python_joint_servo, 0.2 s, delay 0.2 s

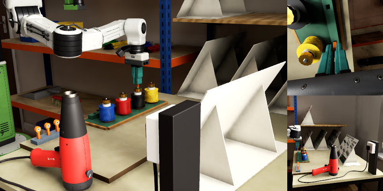R joints 20 80 -91 124 82 -94 14, 707 253 114, -1 0 -100, -100 1 1, 8. Torso joints 363. Base. Camera 1650 -905 484, -59 75 -28, 79 61 -3
arm.servo_j([0.350, 1.404, -1.597, 2.160, 1.426, -1.643, 0.245])
arm.gripper.move(0.008)
torso.move(0.363)
base.move(0.000, 0.000, 0.000)

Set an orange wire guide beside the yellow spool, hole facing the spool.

arm.servo_j([0.325, 1.376, -1.628, 2.133, 1.380, -1.624, 0.245])
arm.gripper.move(0.000)
